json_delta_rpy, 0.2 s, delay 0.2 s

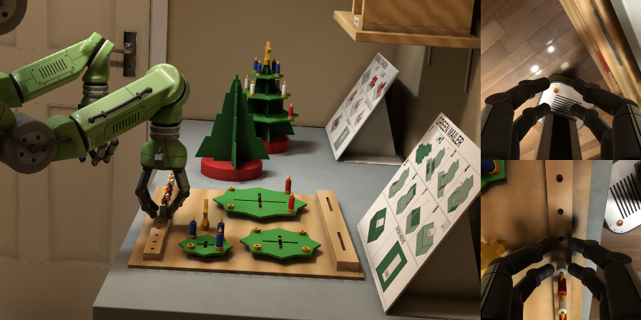R 439 -164 46, 0 0 -100, -85 53 0, 17, tips 18 -17 147, 18 16 147, -18 16 146, -18 -17 146. L 439 201 63, -1 1 -100, 35 -94 -1, 26, tips 18 21 146, 18 -21 147, -18 -21 147, -18 21 147. Base. Camera -269 -1545 578, 52 81 -26, 85 -53 6

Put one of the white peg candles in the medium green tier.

{"right": {"grip": 0.01, "thumb": {"thumb_x": 0.0, "thumb_y": 4.0, "thumb_z": 0.0}, "index": {"index_x": 0.0, "index_y": -3.6, "index_z": 0.0}, "ring": {"ring_x": 0.0, "ring_y": 2.5, "ring_z": 0.1}}}
